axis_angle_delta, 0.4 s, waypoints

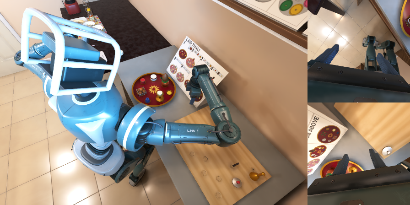R 422 -308 160, 0 0 -100, -90 -43 0, 60. L 247 329 238, 0 0 -100, 0 -100 0, 110. Base. Camera -119 -392 848, 48 31 -82, 52 -85 -1

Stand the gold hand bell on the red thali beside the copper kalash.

right position: -5.7 -13.9 0.4; rotation: 0.01 0.01 -1.00 21.3
left position: 0.0 0.0 0.0
